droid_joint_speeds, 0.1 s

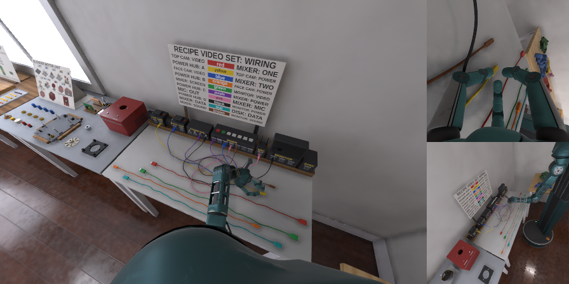R joints 26 13 78 -41 -66 153, 351 -341 35, -54 -66 -52, -83 34 43, 20, tips 0 -18 152, 16 9 152, -16 9 153. Torso joints 753. Base. Head -18 50. Camera 103 -24 794, 62 -20 -76, -30 -95 0

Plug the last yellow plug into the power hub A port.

[0.13, -0.03, -0.13, -0.01, 0.22, 0.04, 0.86, 0.000, 0.000, 0.000, 0.000, 0.000, 0.000, 0.000, 0.000, 0.000, 0.000, 0.000, 0.000, 0.00, 0.00, 0.00]
